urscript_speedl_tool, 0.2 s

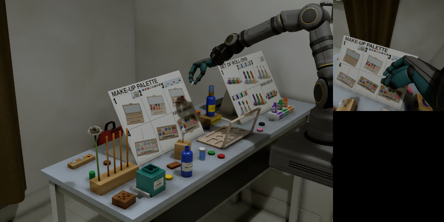R 110 467 1628, -40 84 -38, -68 0 73, 6, tips 13 30 104, 18 48 104, 4 48 105. Base. Camera 739, 0 34 94, 100 0 0

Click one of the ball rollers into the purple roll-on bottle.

speedl(in_tool([-0.002, 0.002, -0.001, 0.00, 0.00, 0.00]), a=5)
rq_move(255)
set_thumb([0.000, 0.000, 0.000])
set_index([0.000, 0.000, 0.000])
set_middle([0.000, 0.000, 0.000])
set_base([-0.089, -0.302, 0.01])
